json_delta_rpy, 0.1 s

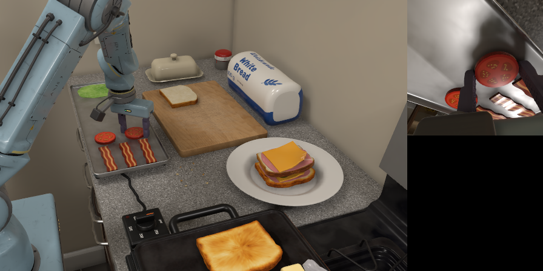R 387 310 31, 1 1 -100, 77 -63 0, 54. Base. Camera 226 -695 626, 30 80 -52, 94 -35 1

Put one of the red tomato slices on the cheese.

{"arm": {"grip": 0.69}}
